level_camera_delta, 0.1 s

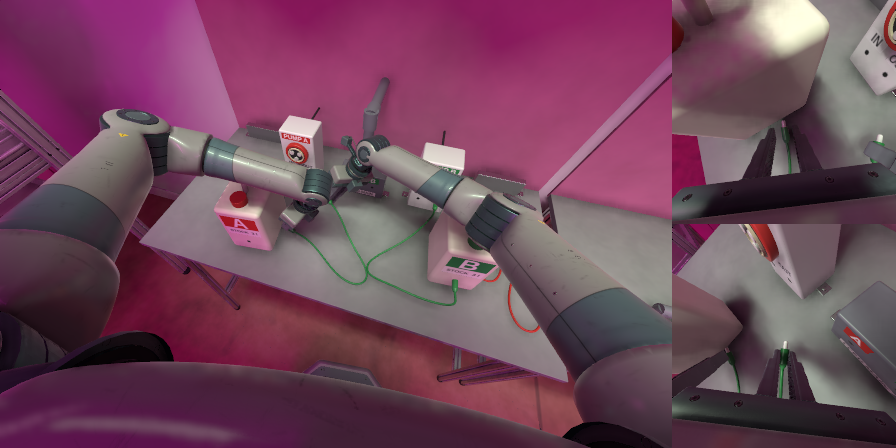R -21 672 564, -45 88 12, 83 37 42, 14. L -145 669 468, -38 89 26, 55 0 83, 31. Base. Camera 727, 0 82 57, 100 0 0

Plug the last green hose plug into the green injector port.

R500500500500500500486 L499532501501498503501 B500500500
